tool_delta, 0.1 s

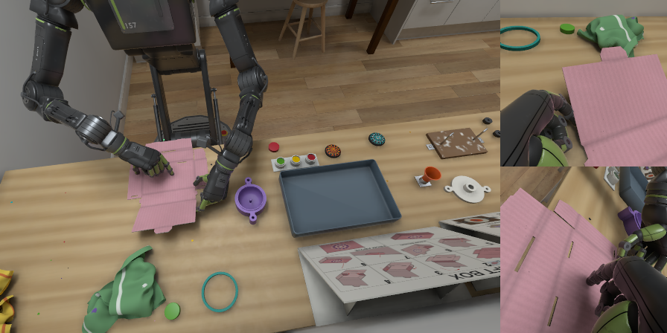R -316 736 415, 1 98 -19, 100 -1 -2, 70, tips 16 -12 122, 15 102 125, 6 44 74, -10 40 66, -21 39 60. L -172 733 329, -68 73 3, -7 -11 99, 43, tips 15 -7 119, 15 -87 120, 6 -44 74, -10 -40 66, -21 -39 59. Base. Camera 749, 0 86 51, 100 0 0

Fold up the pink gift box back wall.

R503497510501501500485t502504501i502490502m500499500r500500501l500500501 L501524505502502501499t500500500i500501500m500500500r500500500l500500500 B500500500
